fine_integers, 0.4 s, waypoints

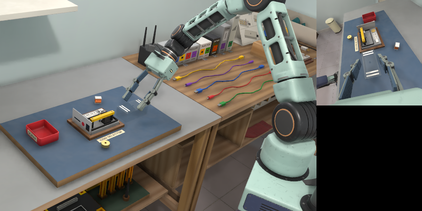R 547 -96 83, 24 65 -72, 94 -35 0, 62. Camera 83 977 757, 29 -81 -50, -90 -41 15
54742,-9551,8290,-21072,-14718,-8587,6238

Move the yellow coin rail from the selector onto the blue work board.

56284,-4077,12114,-21083,-14721,-8566,2834
